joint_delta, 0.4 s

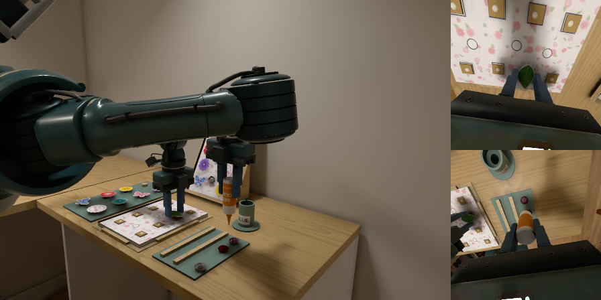R joints 107 58 -105 109 -82 86 -130, 434 -267 148, 1 0 -100, -1 -100 0, 30. L joints 85 3 -100 78 -93 79 -20, 447 -60 33, 0 -1 -100, 99 -11 0, 31. Torso joints 360. Base. Camera -149 -717 419, 76 61 -23, 63 -78 2

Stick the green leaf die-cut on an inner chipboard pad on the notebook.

R500500500500500500500495 L493496497490496494496498 B500500500
